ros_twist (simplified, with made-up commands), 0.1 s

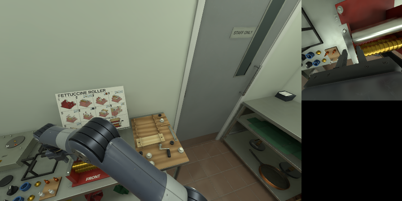R 414 482 138, 0 0 -100, 1 -100 0, 30. Base. Camera 26 134 748, 78 -20 -59, -25 -97 0

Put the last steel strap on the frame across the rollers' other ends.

twist: {linear: {x: 0.015, y: -0.094, z: 0.042}, angular: {x: 0.00, y: 0.00, z: 0.00}}
gripper: {position: 0.030}
cmd_vel: {linear: {x: 0.000, y: 0.000}, angular: {z: 0.00}}
